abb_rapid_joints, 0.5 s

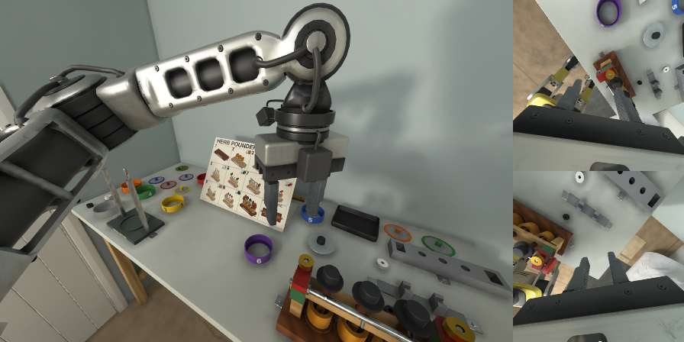R joints 129 69 -111 103 -74 102 2, 398 -359 252, 0 0 -100, 51 -86 0, 35. L joints 113 19 -81 101 -65 102 -63, 350 24 302, 0 0 -100, 51 -86 0, 60. Torso joints 372. Base. Camera 129 24 477, 87 23 -44, 26 -97 0
T_ROB_R: MoveAbsJ [128.5,69.1,-111.4,102.6,-73.8,101.8,1.8], vmax, fine, tool0;
T_ROB_R: g_MoveTo 34.7;
T_ROB_L: MoveAbsJ [113.5,19.3,-80.7,100.6,-64.5,101.8,-63.3], vmax, fine, tool0;
T_ROB_L: g_MoveTo 59.5;
Set_torso [372.0];
Set_base [0.0,0.0,0.0];

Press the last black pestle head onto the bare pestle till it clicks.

Stop;
